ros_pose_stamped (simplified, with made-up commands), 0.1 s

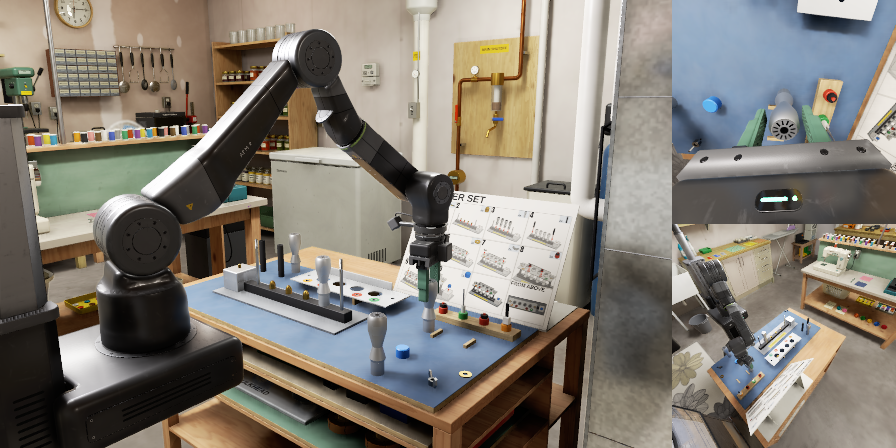R 614 -201 102, 0 0 -100, 98 19 0, 48. Base. Camera -365 -853 524, 71 67 -22, 68 -73 -2
pose: {position: {x: 0.6139, y: -0.2008, z: 0.1019}, orientation: {x: 0.636, y: 0.772, z: 0.001, w: 0.000}}
gripper: {position: 0.0479}
base: {forward: 0.0000, left: 0.0000, turn_left: 0.000}

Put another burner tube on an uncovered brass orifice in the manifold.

pose: {position: {x: 0.6137, y: -0.2002, z: 0.0971}, orientation: {x: 0.636, y: 0.772, z: 0.001, w: 0.000}}
